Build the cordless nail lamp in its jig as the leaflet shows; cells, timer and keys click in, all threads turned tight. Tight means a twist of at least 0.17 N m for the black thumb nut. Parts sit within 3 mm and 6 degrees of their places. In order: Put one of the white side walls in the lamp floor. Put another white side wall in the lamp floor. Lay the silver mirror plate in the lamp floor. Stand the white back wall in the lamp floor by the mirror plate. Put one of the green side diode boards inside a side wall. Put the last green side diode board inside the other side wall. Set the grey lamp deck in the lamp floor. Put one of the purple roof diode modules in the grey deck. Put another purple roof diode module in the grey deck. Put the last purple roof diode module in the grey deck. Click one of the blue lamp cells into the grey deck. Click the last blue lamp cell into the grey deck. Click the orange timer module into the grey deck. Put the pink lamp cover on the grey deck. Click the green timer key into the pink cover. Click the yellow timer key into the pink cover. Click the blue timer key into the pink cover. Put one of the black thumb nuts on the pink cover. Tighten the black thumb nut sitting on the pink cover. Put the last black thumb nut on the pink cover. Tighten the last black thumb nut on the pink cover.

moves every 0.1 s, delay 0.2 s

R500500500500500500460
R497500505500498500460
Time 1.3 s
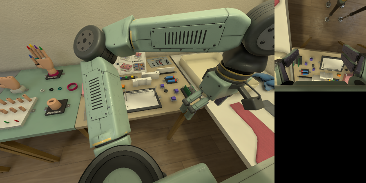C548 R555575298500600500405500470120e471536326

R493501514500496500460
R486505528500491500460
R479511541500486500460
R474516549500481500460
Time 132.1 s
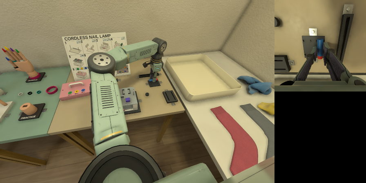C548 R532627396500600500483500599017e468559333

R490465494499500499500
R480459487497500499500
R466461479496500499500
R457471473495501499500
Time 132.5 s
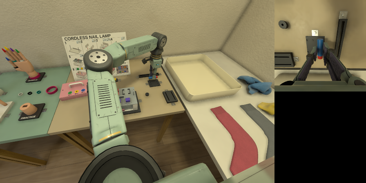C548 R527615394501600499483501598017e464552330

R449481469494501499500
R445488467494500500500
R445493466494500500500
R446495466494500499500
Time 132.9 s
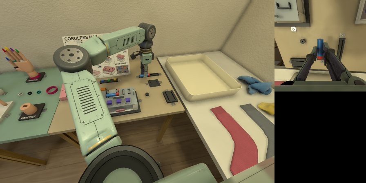C548 R508606383502600493483508598017e447547319

R445496465494500499500e460501464
R445497466494500499500
R446498467494501499500
R448499468495501500500
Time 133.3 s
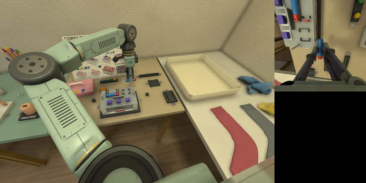C548 R486604369503599486484515598017e431546305

R455500472496500500500
R464501478497500500500
R478504487
R489507493
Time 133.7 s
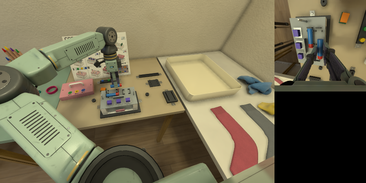C548 R467604358504598481484520597017e421546291

R496505498
R499502499
hold
hold
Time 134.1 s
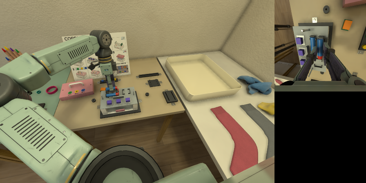C548 R464606356503598480484521597017e419546289

hold
R499501500
R499503499
R499506499
R500508499
R500508500
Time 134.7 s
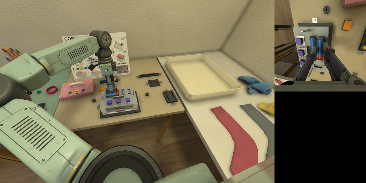C548 R464607356503598480484520597017e419547289

R500507500
R500504500
R500502500
hold
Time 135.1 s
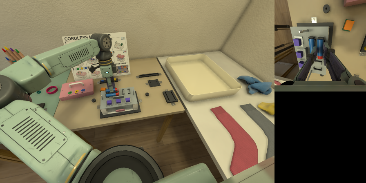C548 R464609356503598480484520597017e418548289

hold
R500500500
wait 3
R500500500500500500510
R500500500500500500507
hold
hold
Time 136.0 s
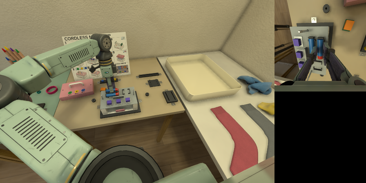C548 R464609356503598480484520597020e418548289

R500498500502500500500
R500494499506500501500
R500491498510500502500
R501493497514500503500
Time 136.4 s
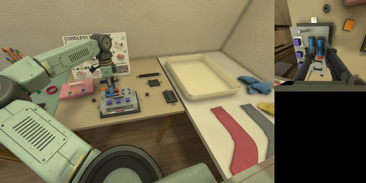C548 R464609356503598482484519597024e418547287

R501496498514500502500
R501498499509500501500
R500499500
hold
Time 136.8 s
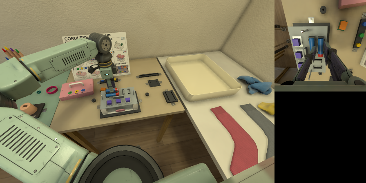C548 R464607355500600499484501599024e415545279

R500500500499500500485
hold
hold
hold
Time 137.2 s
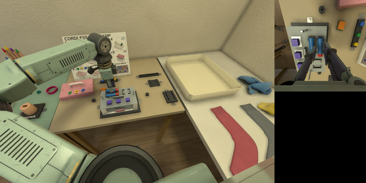C548 R464606355500600500484500599021e415545279

hold
hold
hold
R500505500
R500510500
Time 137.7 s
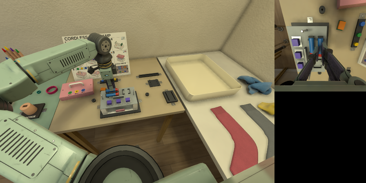C548 R464606355500600500484500599008e415545279

R500512500
R500511500
R500508500
hold
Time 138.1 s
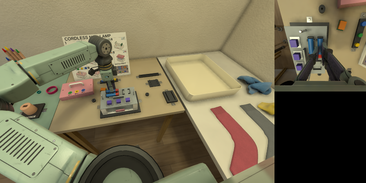C548 R464609356500600500484500599008e415546280

hold
R500500499
R498493501500500500534
R492489507500501500500
R483489514500503500500
R471494525500505500500
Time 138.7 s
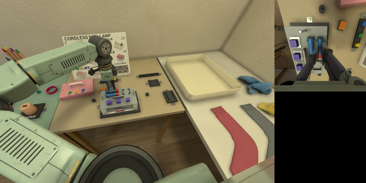C549 R464607356500600500484500599008e415545279

R462499533500506500500
R460511536500507500500
R466523531500508500500
R476534521501507500500
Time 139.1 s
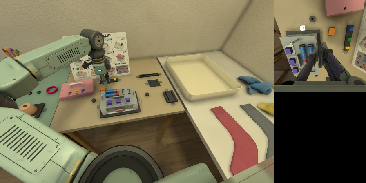C548 R452605367500600500491500600010e416548285

R486538512501506501500
R494532505501504501500
R499522502
R500511500
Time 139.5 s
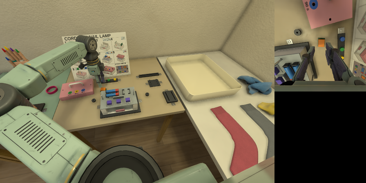C548 R443617374501600499500501600039e416555288

hold
hold
hold
hold
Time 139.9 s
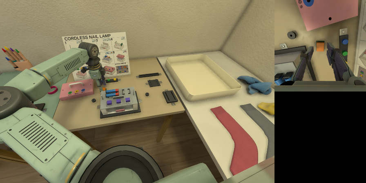C548 R443623375500600500501500600042e415557289

hold
R501506500e499507501
R501512500
R501515500
R501511500
R501506500
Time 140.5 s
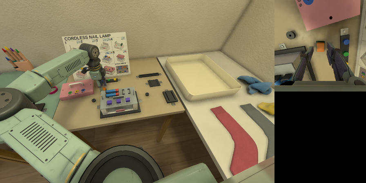C548 R443626375500600500501500600042e415560289

hold
hold
R500500500500500500460
R500500500500500500460
R500500500500500500460
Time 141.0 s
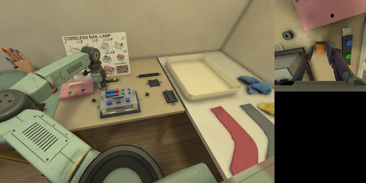C548 R443628375500600500501500600042e415561289

hold
hold
hold
hold
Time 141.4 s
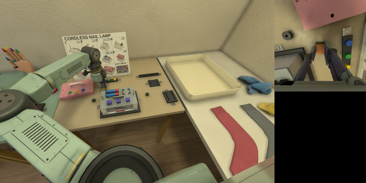C548 R443628375500600500501500600026e415561289

hold
hold
hold
hold
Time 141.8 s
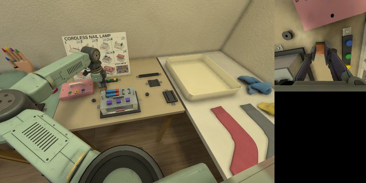C548 R443628375500600500501500600025e415561289

hold
R500490500500499500500
R501478499
R506464497500498500500
R514455493500497500500
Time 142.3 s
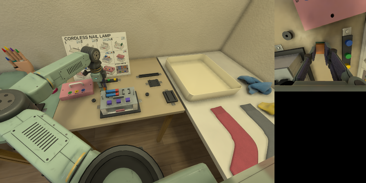C548 R443627375500600500501500600025e415560289

R528454488500495500500
R539462483499495500500
R548474479499495500500
R552486476499494500500
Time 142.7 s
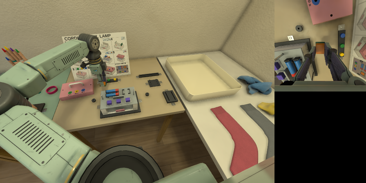C548 R451608371500600501495499600025e417548287

R554495475500494499500
R553499476500495499500
R546504479499496499500e506496509
R536508484
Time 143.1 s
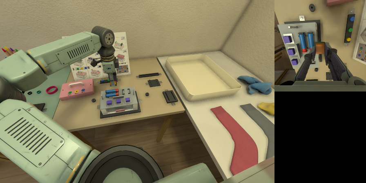C548 R472603361500600501487499599025e420542287

R522512490
R510512496500499499500
R503507499
hold
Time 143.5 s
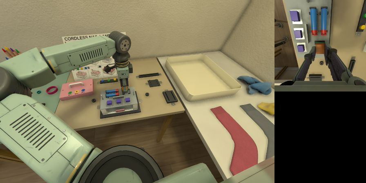C548 R485607355500600500485500599025e421543290

hold
hold
hold
R499502499509499496500
R499502498516499493500
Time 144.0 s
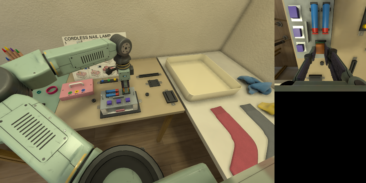C548 R485608355500600500484500599025e421543290

R499502498514499494500
R500502499
R500503500
R498502498499500500500
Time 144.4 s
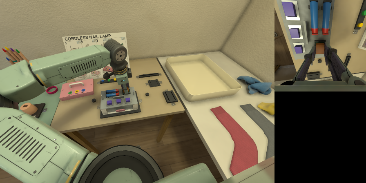C548 R485609355507598516482485597025e416546281

R498501498496500502500
R500501500492501504500
R501503501489501506500
R501503502489500506500
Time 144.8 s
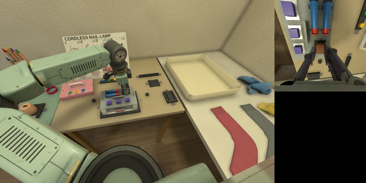C548 R485609354505599511483490598025e417545284

R500502501493500504500
hold
hold
R499502499
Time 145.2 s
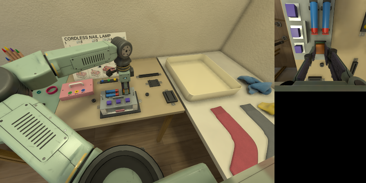C548 R485610355500600500484499599025e421543290

R499505500
R499507500
R499508500
R499510500
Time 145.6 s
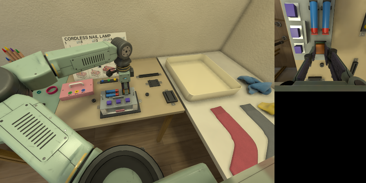C548 R485611355500600501484499599025e421543291

R499512499
R499512499499500500500
hold
hold
R499514500
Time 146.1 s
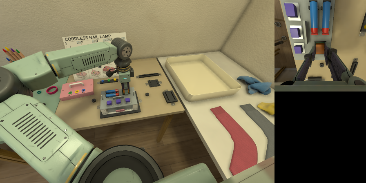C548 R485611355500600501484499599025e421543291

R499516500
R499516499
R499516499
hold
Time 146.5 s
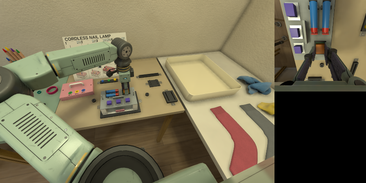C548 R485611356500600501484499599025e421544292

hold
R499508499
R499502499499500500510
R499501499499500500507
hold
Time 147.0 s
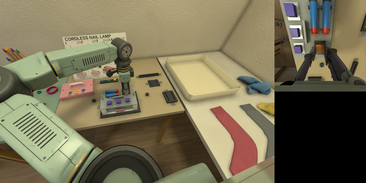C548 R485611355500600501484499599025e421543291

hold
hold
hold
R499494500
R497488501
